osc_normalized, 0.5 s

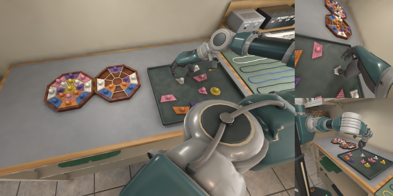R 284 -475 878, 2 0 -100, 92 40 1, 36, tips 15 21 124, 24 72 125, 6 73 125, -10 40 66, -21 39 60. Base. Head -46 57. Camera 98 -56 1345, 38 -39 -84, -72 -69 0

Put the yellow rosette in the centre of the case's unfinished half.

[-0.649, -0.336, -0.064, -0.008, 0.008, 0.328, 0.24, 0.000, 0.000, 0.000, 0.000, 0.000, 0.000, 0.000, 0.000, 0.000, 0.000, 0.000, 0.000, 0.000, 0.000, 0.000, 0.000, 0.000, 0.000, 0.000, 0.000]
